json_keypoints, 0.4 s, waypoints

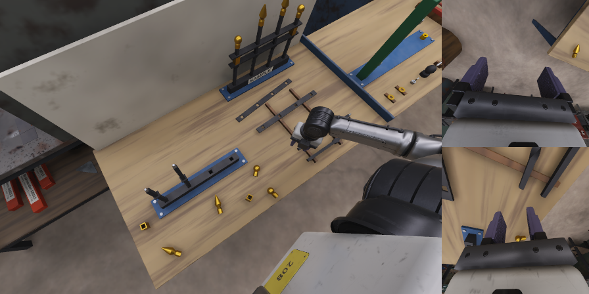R 200 -473 110, -1 -2 -100, -95 -33 2, 40. L 304 461 272, 0 0 -100, 0 -100 0, 94. Base. Head -45 69. Camera 200 -40 850, 26 -26 -93, -71 -71 0
{"right": {"points": [201.9, -471.2, 230.2, 228.7, -463.2, 109.7, 171.6, -482.9, 110.8]}, "left": {"points": [303.7, 461.3, 392.3, 303.7, 404.1, 272.4, 303.6, 518.1, 272.2]}, "base": [0.0, 0.0, 0.000], "head": [-0.783, 1.196]}

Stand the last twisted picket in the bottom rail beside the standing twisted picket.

{"right": {"points": [160.5, -650.0, 221.2, 192.8, -622.4, 105.0, 132.7, -616.9, 105.2]}, "left": {"points": [303.8, 461.2, 392.6, 303.7, 404.1, 272.6, 303.7, 518.1, 272.5]}, "head": [-0.780, 1.196]}
